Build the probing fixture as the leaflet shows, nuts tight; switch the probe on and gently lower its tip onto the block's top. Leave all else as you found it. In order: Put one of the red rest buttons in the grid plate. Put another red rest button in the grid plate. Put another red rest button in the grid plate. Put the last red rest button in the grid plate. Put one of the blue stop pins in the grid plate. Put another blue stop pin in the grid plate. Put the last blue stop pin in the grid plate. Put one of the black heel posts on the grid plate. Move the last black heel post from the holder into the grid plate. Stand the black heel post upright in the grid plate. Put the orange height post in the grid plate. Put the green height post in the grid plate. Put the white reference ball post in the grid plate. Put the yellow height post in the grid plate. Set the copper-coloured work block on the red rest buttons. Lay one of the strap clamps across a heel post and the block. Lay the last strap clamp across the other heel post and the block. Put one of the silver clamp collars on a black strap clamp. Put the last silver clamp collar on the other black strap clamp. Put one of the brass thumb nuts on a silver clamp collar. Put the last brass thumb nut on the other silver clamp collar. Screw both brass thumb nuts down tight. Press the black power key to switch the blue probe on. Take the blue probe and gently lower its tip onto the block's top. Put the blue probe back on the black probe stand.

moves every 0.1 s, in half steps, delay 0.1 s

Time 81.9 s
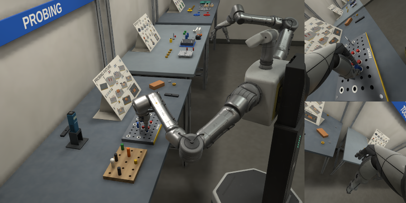C529 R613678781500600500418500558104t509490633i525612635m507613635r489613631e718652753 L481739606500600500504500400007t516466634i517435636m507451567r489453560e534711517

Lt499503500i499497500
hold
Lt500502500m500500502r500501502
Li500499500m500501505r500501505
Li500499500m500503506r500501506
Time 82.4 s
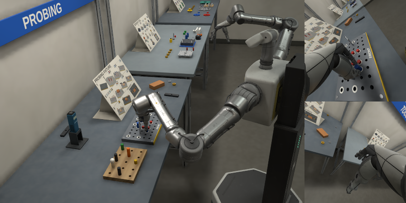C529 R613678781500600500418500558104t509490633i525612635m507613635r489613631e718652753 L481739606500600500504500400011t515468634i516432636m507451568r489454561e534711517

L501488499t500502500i500497500m500500506r500501506
L501470499t500503500i500496500m500500503r500501505
L497448492i500497500m500500502r500502504
L490432478500496500500m500500502r500501503
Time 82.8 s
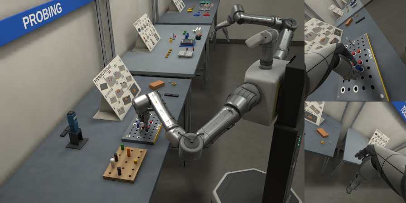C529 R613678781500600500418500558104t509490633i525612635m507613635r489613631e718652753 L481735605500600500503500400014t515470634i516428636m507453575r489455569e533707517

L478430459500492500500m500500502
L464440435500488500500m500500502
L455456419500486500500m499500502
L450474412500484500500m499500502
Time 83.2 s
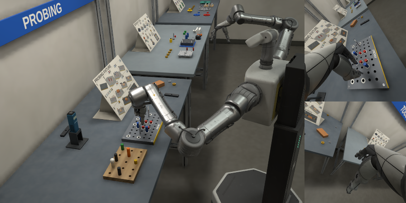C529 R613678781500600500418500558104t509490633i525612635m507613635r489613631e718652753 L474721595500600500511500401015t515471634i517427636m507453577r489456571e535699513

L447488409500482500500m500500502
L446496408499482499500m500500502
L446502408497484500500m500500502
L447508409499484501500
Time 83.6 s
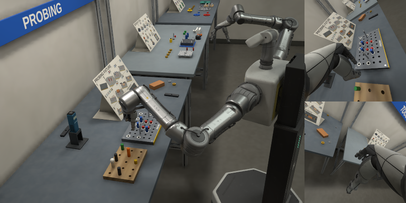C529 R613677781500600500418500558104t509490633i525612635m507613635r489613631e718652753 L462718575500600501523501403015t515471634i517427636m507453579r489456571e537697510

L449516408499482501500
L447522409497482500500
L451528415497484500500
L457532426499486501500
